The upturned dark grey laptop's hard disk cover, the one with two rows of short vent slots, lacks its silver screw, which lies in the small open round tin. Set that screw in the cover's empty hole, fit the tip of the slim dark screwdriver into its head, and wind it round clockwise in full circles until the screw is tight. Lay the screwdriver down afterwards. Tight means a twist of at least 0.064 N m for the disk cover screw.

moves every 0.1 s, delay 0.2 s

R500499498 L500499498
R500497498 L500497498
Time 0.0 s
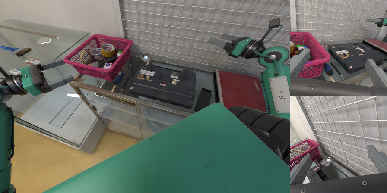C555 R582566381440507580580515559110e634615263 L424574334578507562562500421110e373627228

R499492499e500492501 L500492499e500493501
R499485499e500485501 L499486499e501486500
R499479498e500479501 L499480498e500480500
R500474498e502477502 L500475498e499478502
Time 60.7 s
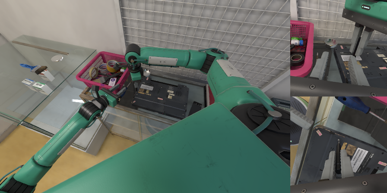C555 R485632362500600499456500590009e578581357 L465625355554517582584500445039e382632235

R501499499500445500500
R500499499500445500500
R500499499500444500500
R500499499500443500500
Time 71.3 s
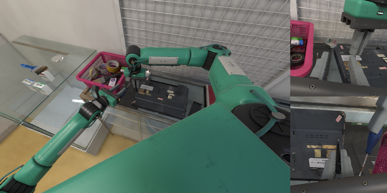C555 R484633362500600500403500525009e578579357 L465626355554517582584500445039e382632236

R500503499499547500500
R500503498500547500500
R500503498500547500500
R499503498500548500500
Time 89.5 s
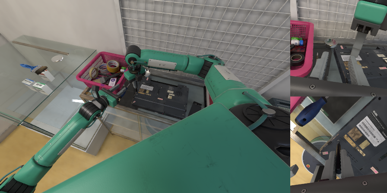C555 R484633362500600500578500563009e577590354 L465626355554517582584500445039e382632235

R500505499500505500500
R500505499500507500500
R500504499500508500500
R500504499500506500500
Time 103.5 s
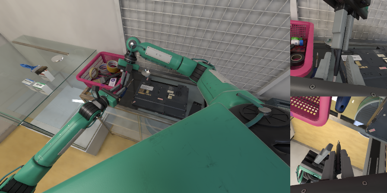C555 R466622357467580450590542508009e570597353 L466626355554517582584500445009e382632235

hold
R500499498500500500531
hold
hold
hold
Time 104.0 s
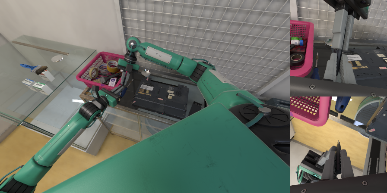C555 R466622357467580450590542508025e570597353 L465626355554517582584500445008e382632235

R501496501
R507484509
R514470516
R520466514
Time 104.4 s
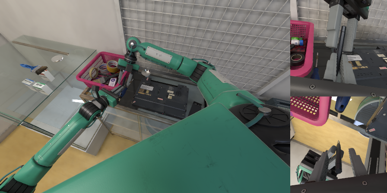C555 R467621358467580450590542508040e571595353 L465626355554517582584500445008e382632235

R526469507 L501500499499500501500
R533480492 L502506500494498504500e509506504
R539490478 L503511501489495508500e519511507
R543496471 L505514501486494510500e520509512
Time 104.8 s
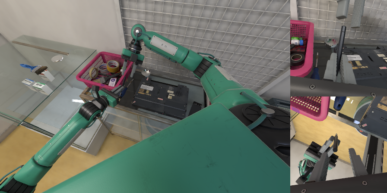C555 R476608363467580450590542508040e579590353 L466626355553520582584500446008e383633236

R544496470 L504514501485494510500
R542496471 L503515501485494510500
R541496471 L502515500485494510500
R541496471 L502514500485494510500e506490528
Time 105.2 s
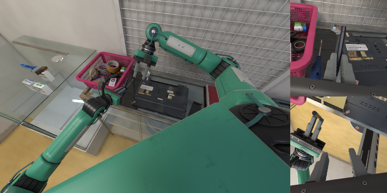C555 R494606352467580450590543508040e599588346 L467633356542543580588502452008e390635242

R542496470 L501513500485494510500e505487530
R542496470 L501513500485494510500e509489528
R539496472500499499500 L501514500485494509500
R524497482 L501519501485494509500
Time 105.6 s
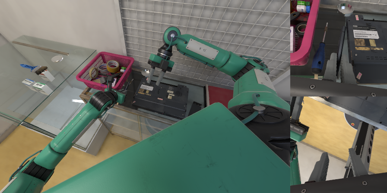C555 R512605340466580450590543508040e619580334 L468639356527565571591505460008e394631253

R507498493 L501525503486494510500
L500529505486494510500e517491526
L499530506486495509500e510483529
L499526504491497506500e502482522
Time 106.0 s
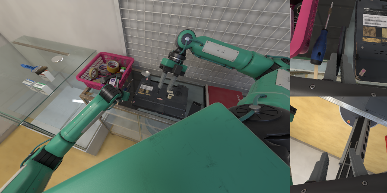C555 R521604334467580450590542508040e624576330 L468649358511582556594510466008e400628264

L500520501497499503500e500491509
L500511498
L499503497500500500500
L499499498
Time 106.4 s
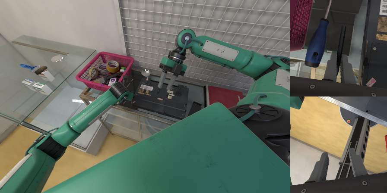C555 R521604334467580450590542508040e624576329 L468660360502588547594514469008e401624269

hold
hold
hold
L500499499
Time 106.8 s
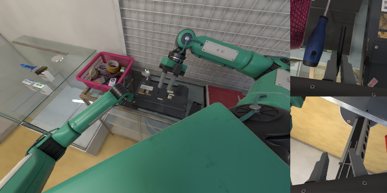C555 R521604334467580450590542508040e624576329 L468660360502588547594514469008e401624269

L500500499
L500501499
L500501499
L499501498
L499501498
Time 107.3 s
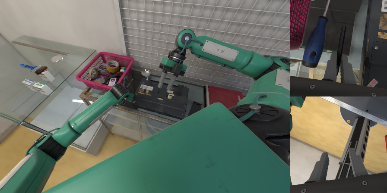C555 R521604334467580450590542508040e624576330 L468661360502588547594514469008e401624269

hold
L500500499
L500501499
hold
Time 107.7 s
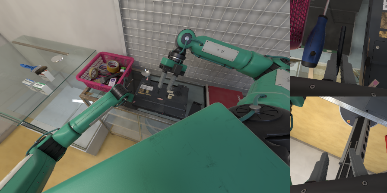C555 R521604334467580450590542508040e624576330 L468661360502588547594514469008e401624269

hold
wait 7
L499499499500500500515
hold
L500498499
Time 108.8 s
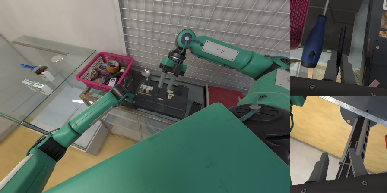C555 R521604334467580450590542508040e624576330 L468662360502588547594514469009e401624269

hold
hold
hold
hold
